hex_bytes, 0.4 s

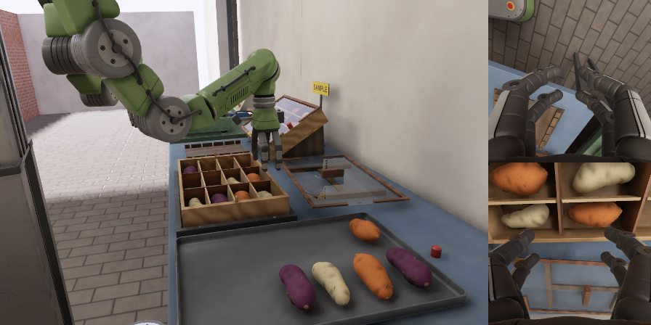R 51 289 907, 1 100 -1, -20 1 98, 89, tips 18 -52 147, 18 52 146, -18 53 147, -18 -52 147. L -444 256 1379, 0 100 0, -55 0 83, 19, tips 19 17 146, 18 -17 146, -18 -17 146, -18 16 147. Base. Camera 398, -1 31 95, 100 4 0

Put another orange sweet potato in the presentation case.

5E03BE80A88180C8194A68008008008008008008008008008008008008027FC7FD800800800DA5800800800800800800800800800800800800800800800
